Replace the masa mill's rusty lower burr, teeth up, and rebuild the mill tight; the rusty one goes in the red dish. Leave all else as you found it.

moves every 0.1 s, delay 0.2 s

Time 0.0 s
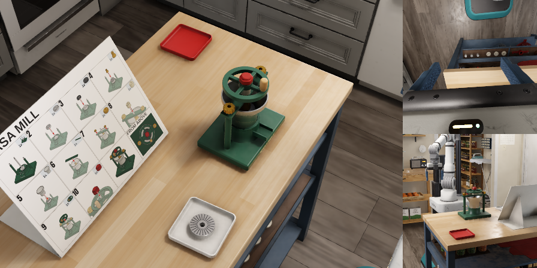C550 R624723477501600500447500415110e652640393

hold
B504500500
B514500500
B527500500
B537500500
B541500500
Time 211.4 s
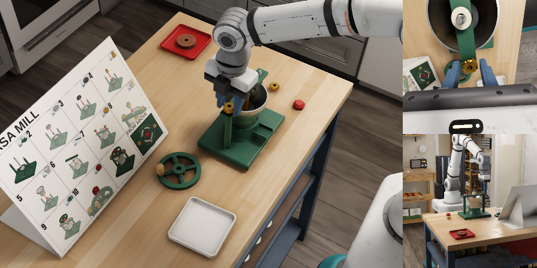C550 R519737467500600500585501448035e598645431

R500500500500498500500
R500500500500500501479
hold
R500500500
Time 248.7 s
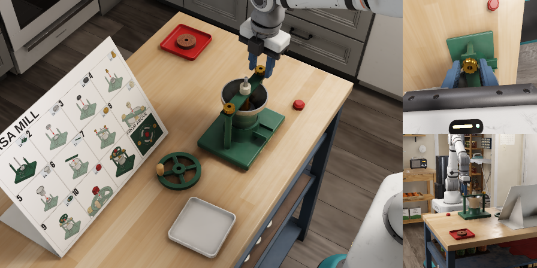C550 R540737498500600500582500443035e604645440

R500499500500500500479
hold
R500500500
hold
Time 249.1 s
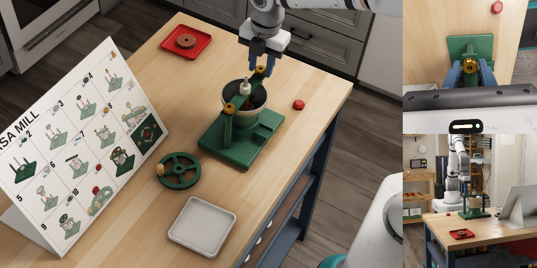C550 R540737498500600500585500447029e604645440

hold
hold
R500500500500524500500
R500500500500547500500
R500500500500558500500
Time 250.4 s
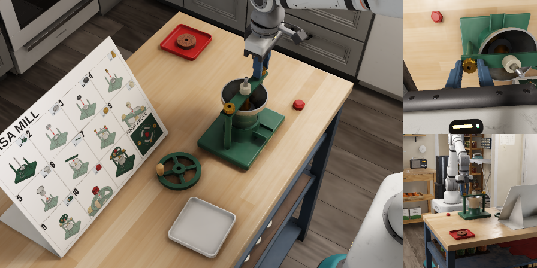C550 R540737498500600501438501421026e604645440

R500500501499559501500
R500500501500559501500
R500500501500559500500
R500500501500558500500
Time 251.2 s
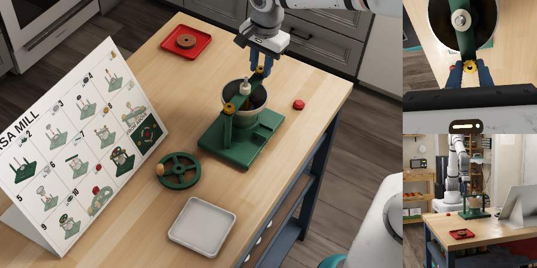C550 R540737498500600500428500569026e604645440

R501500500500558500500
R501500500499558500500
R501500500499556500500
R501500500499542500500
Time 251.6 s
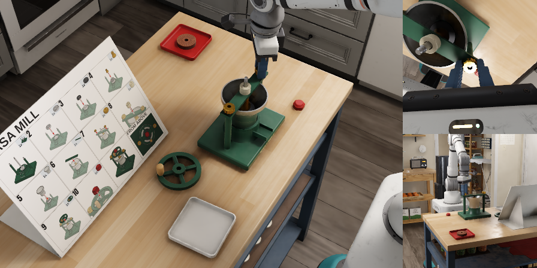C550 R540737498500600500503500600026e604645440

R501500500499524500510
R501500500499510500509
hold
hold
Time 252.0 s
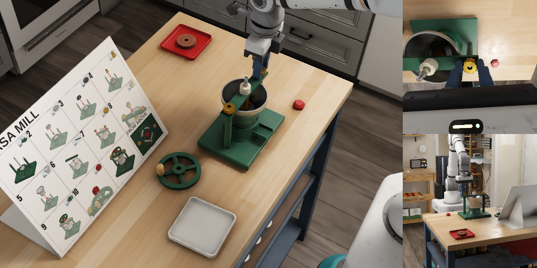C550 R540737498500600500552500585030e604645440

R500500500500496500500
R500500500500477500500
R500500500501456500500
R500500500501444500500
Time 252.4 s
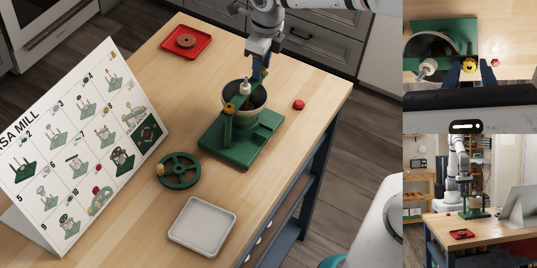C550 R540737498500600500549500587035e604645440

R500499499500442500500
R500500500500441500500
R500500500500441500500
R500500500500441500500
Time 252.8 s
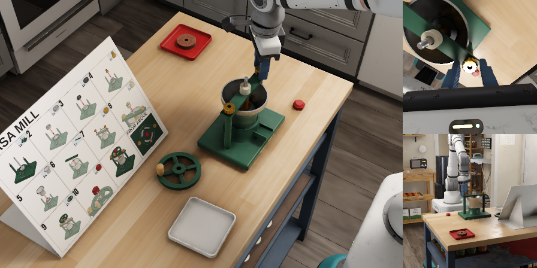C550 R540737498500600500473500596035e604645440

R500499500500442500500
R500500500500442500500
R500500500501442500500
R500500500501441500500
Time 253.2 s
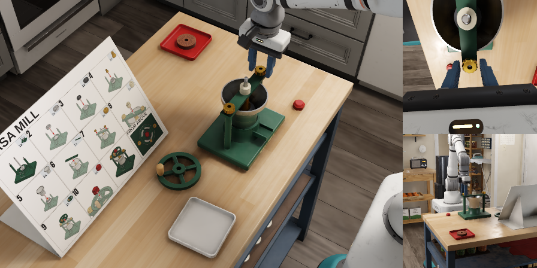C550 R540737498500600500410500544035e604645440

R500500500500441500500
R500500500500442500500
R500500500500442500500
R501499499500441500500
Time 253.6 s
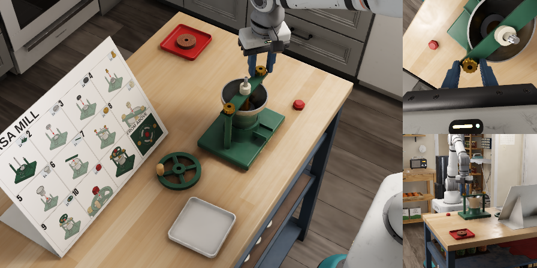C550 R540737498500600500407500463035e604645440

R500499500501441500500
R500500500501442500500
R500500500501442500500
R500500500500442500500
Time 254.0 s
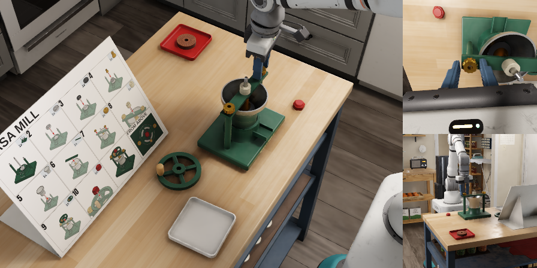C550 R540737498500600500466500406035e604645440

R500500500500445500500
R500500500500464500500
hold
hold
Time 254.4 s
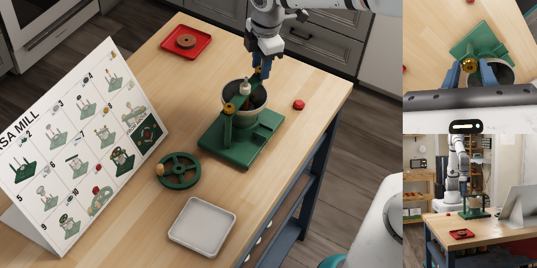C550 R540737498500600500542500409035e604645440

R500500500500500500479
hold
hold
hold
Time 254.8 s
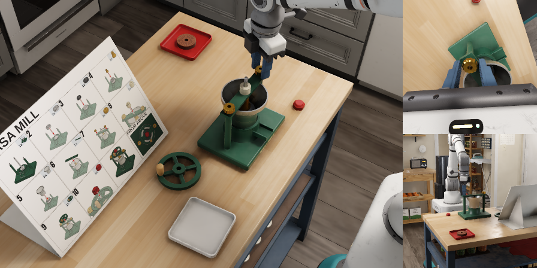C550 R540737498500600500547500412028e604645440

hold
hold
R500500500500524500500
R500500500500547500500
R500500500500557500500
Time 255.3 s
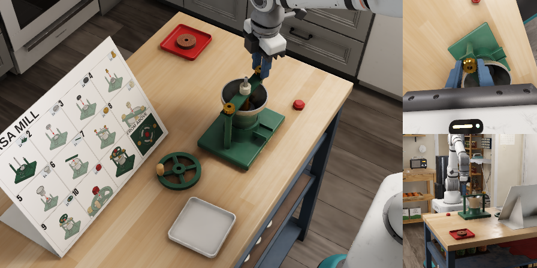C550 R540737498500600500545500411026e604645440

R500500500500558500500
R500500500500558500500
R500500500499558500500
R500500500499558500500
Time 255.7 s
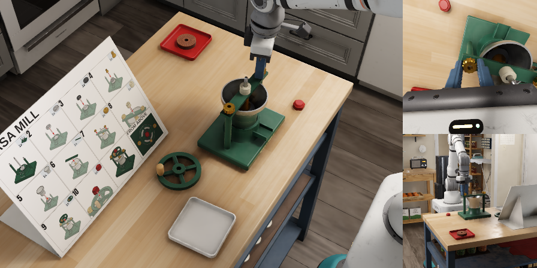C550 R540737498500600500466500406026e604645440

R500500500499559500500
R500500500499559500500
R500500500499558500500
R500500500499558500500
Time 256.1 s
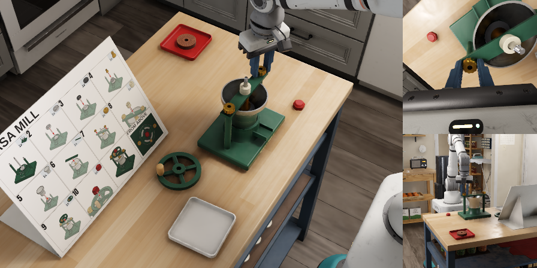C550 R540737498500600501407500462026e604645440

R500500500500558501500
R500500500500558500500
R500500500500558500500
R500500500500559501500
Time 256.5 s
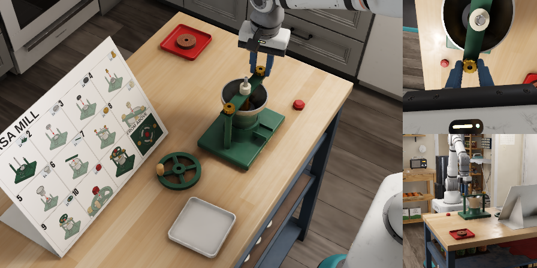C550 R540737498500600500410500543026e604645440

R500499500500559501500
R500499500500558500500
R500499500500554500500
R500499500500536501500
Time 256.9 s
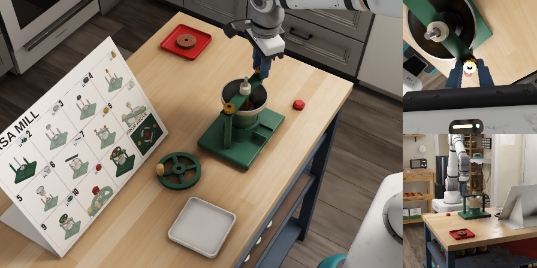C550 R540737498500600500471500596026e604645440

R500500500500516501500
hold
hold
R501500500500501500513
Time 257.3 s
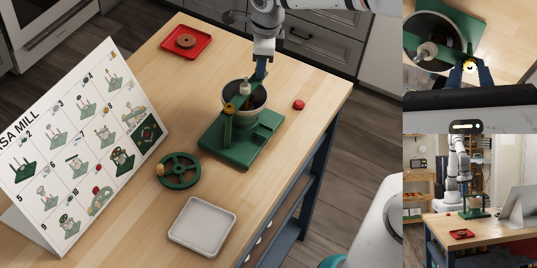C550 R540737498500600500512500599027e604645440

hold
hold
hold
hold
hold
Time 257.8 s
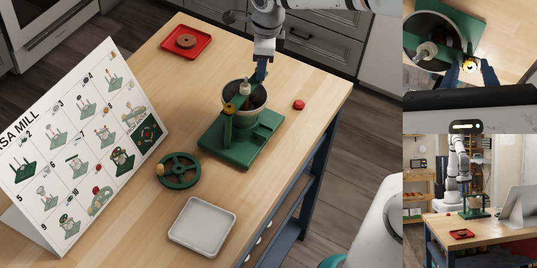C550 R540737498500600500513500599040e604645440

R500491500
R499480499500498500500
R495464495500492500500
R489455489500484500500
R477460479500480499500
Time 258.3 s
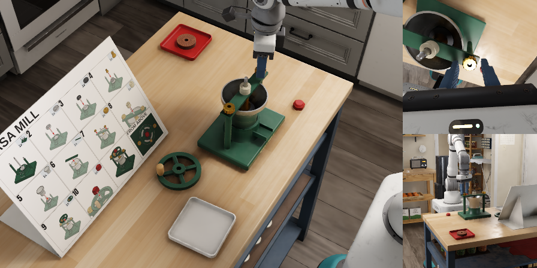C550 R540734498500600500512500599040e605645439

R466474468500479499500
R455495459499478500500
R451510455499476500504
R451523455500475500500
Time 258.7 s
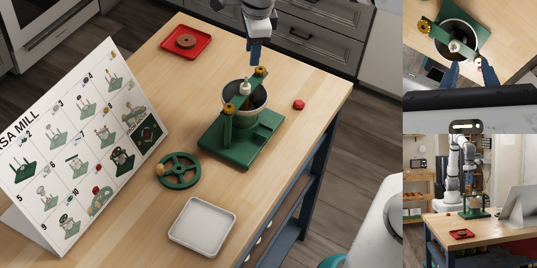C550 R531718490500600501486499599040e604644436

R452532456500475500506
R456539458500475501500
R458544461499475501500
R462549464499475501500
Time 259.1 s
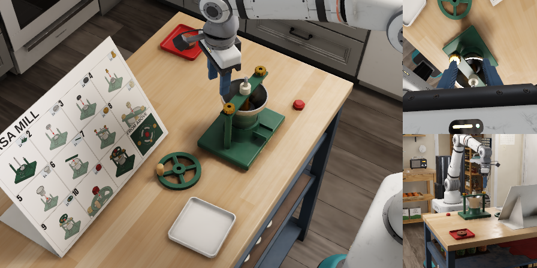C550 R511726472501600501453500588046e592647434

R466553468500475500500
R474552476500478501500
R482548483500481501500
R491537491499487501500
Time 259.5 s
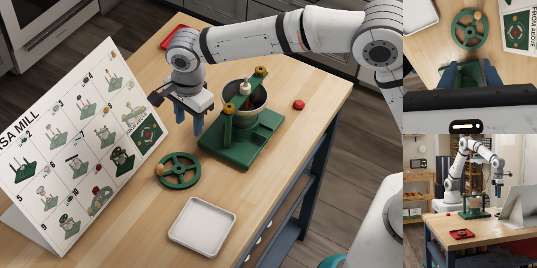C550 R495745458501600500425500566046e577655433

R496525496500491500500
R499512500
hold
R500500500499500501500
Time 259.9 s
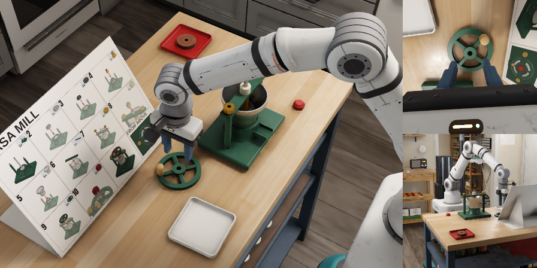C550 R489761453500600500413500549046e569660433

hold
hold
R501511500
R501523500
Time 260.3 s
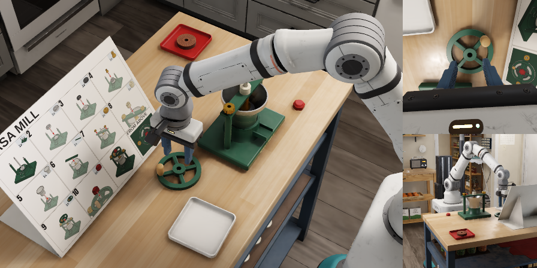C550 R489762453500600500412500548046e569660433

R500530500
R500529500
R500522500
R501516500
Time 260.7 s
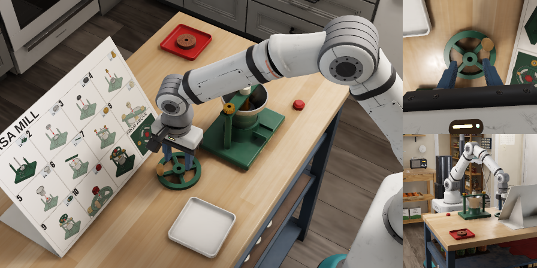C550 R489770453500600500412500548046e566663434

R500508500
hold
hold
R501499500501500500476
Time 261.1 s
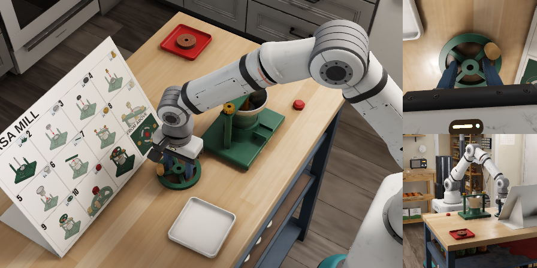C550 R489777453500600500412500548046e563665434

hold
R500500500500500500500
hold
hold
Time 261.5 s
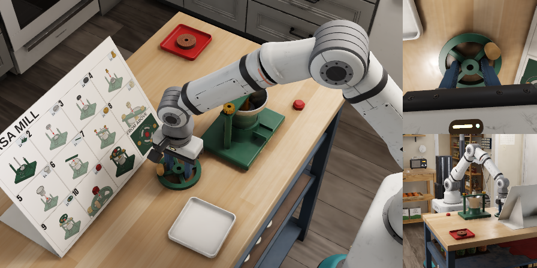C550 R489777453500600501412500548036e563665434

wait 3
R500496500
R500489500500498500500
R500470501500485500500
R502451501500470500500
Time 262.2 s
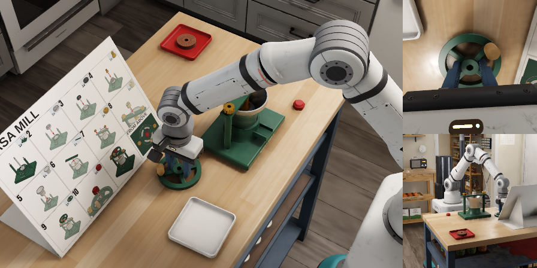C550 R489776453500600500412500548034e563665434

R504435503500459501500
R507430505500454501500
R512429509500452500500
R517432513500452500500
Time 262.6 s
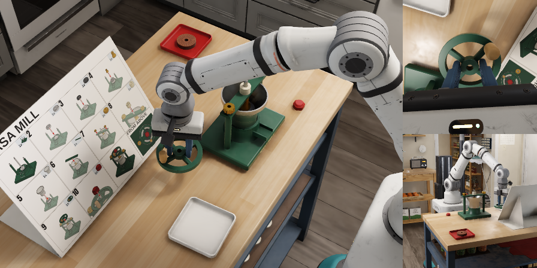C550 R490756454500600500400500505034e570659433

R523436518500452500500
R530441523501452500500
R538450530501452500500
R545460535501452500500
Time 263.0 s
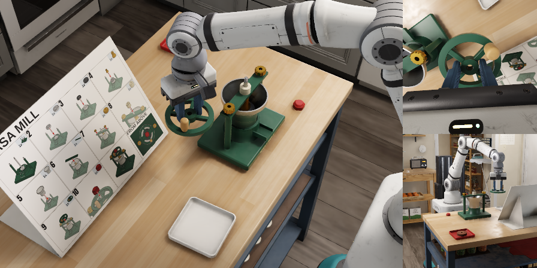C550 R498730459500600500420500440034e583651432

R549476538500453500500
R549490538500456500500
R543503533501462499500
R534510526501469499500
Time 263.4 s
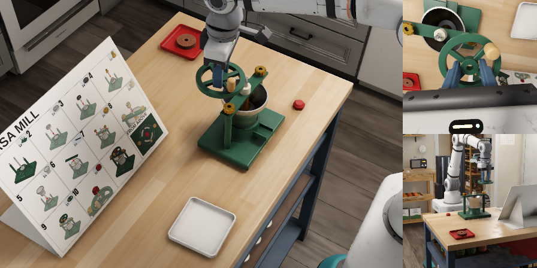C550 R517716473499600499476499403034e597645432

R522513517501478500500
R512512510500486500500
R505507504500493500500
hold
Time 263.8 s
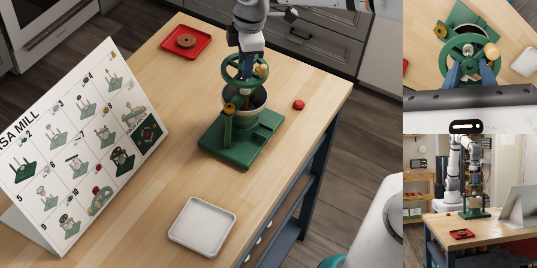C550 R529721482499600500515500401034e605643433

hold
hold
hold
R501503500
R501508500
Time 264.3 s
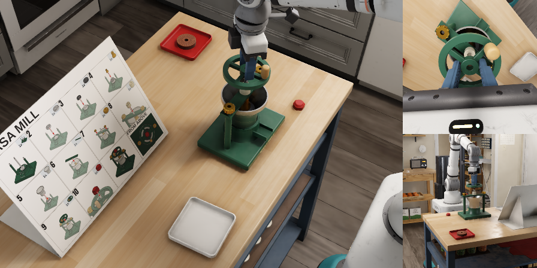C550 R530722483500600500519500402034e605643433

R500512500
R500512500
R500512500
R501511500
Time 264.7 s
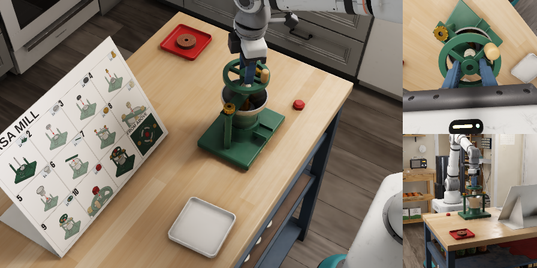C550 R530726483500600500519500402034e604644434

R500510500
R500509500
hold
hold
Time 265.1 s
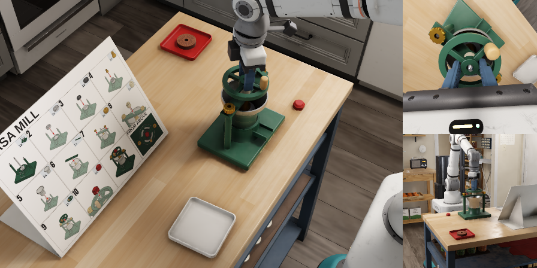C550 R530732483500600500519500402034e603644434

hold
R500500500500500500512
hold
hold
hold
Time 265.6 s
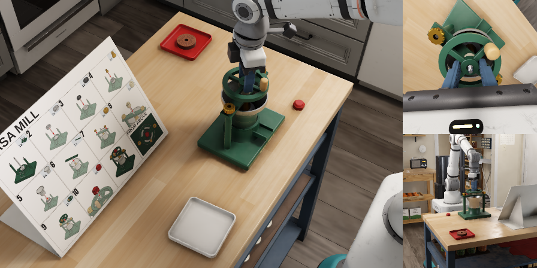C550 R530732483500600500519500402034e603644435

hold
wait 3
R501489500
R501478500
R500468500
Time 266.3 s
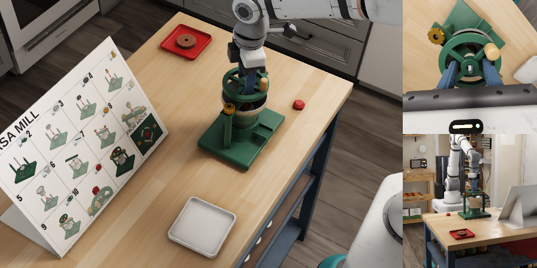C550 R530732483500600500519500402046e603644435

R502465501500499500500
R511469507500496500500
R524478514500492500500
R540493525500487500500
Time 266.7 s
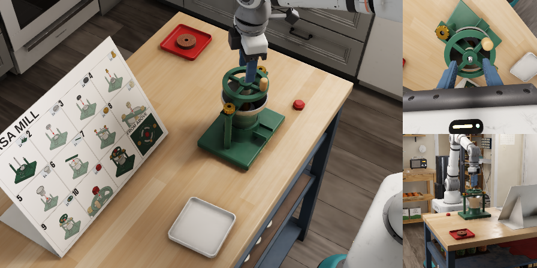C550 R530721483500600500520500402046e605643433

R552506532501484499500
R556522534501483499500
R552536531500482500497
R543550526500482500500
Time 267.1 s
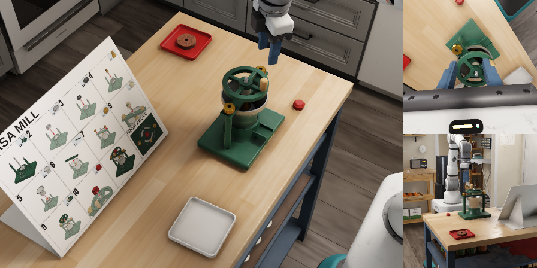C550 R545717492500600500535500407046e613642431

R535559522501483499500
R526565516501483499500
R519567512501483499500
R512562507501484500500
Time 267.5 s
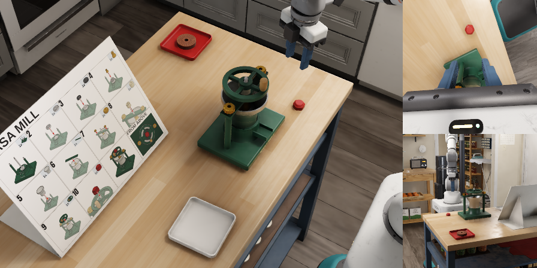C550 R563735503499600500558500418043e615642435

R507554503501486500500
R503540501501490500500
R501526501500494500500
R500512500
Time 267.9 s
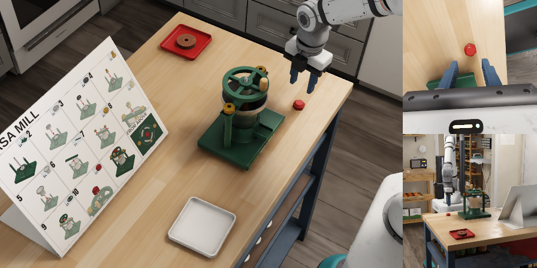C550 R569761506500600500575500434043e610645445

R501504499500499500500
hold
R500500500
R500502501
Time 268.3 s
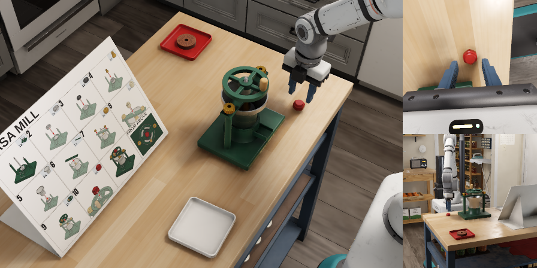C550 R569768506500600500578500438043e607647449

R500510500
R500519500
R500522500
R500517500
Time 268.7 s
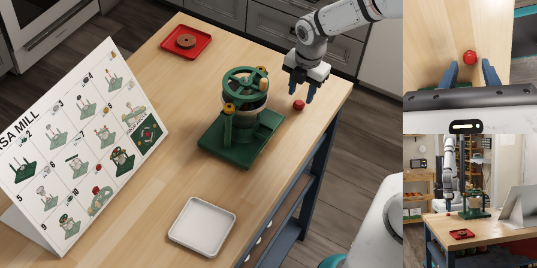C550 R569769506500600500578500438043e607647450

R500509500
R500503500
hold
R501500500500500500475
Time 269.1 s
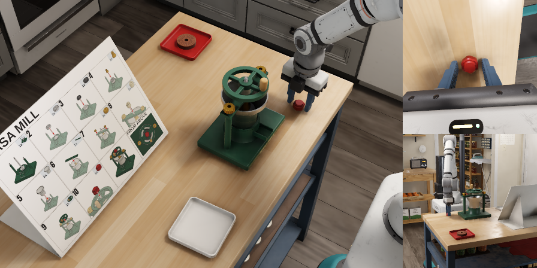C550 R569776506500600500578500438043e604649454

hold
hold
hold
hold
